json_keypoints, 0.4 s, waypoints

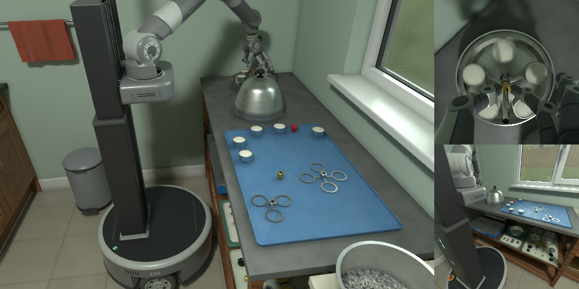R 620 471 889, 13 13 -98, 73 -69 0, 13, tips 0 -20 176, 30 100 174, 0 16 178, -30 101 174. Base. Camera 178 -1257 1508, 11 84 -54, 99 -14 -2
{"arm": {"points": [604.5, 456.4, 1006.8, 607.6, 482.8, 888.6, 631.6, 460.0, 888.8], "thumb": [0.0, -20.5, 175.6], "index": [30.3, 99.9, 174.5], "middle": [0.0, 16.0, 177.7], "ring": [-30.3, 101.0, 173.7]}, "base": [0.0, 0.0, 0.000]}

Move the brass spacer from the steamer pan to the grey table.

{"arm": {"points": [604.3, 456.4, 1044.7, 611.9, 478.4, 926.6, 626.6, 464.6, 926.6], "thumb": [0.0, -9.1, 171.8], "index": [30.3, 97.5, 175.6], "middle": [0.0, 0.4, 171.1], "ring": [-30.3, 94.1, 176.8]}}
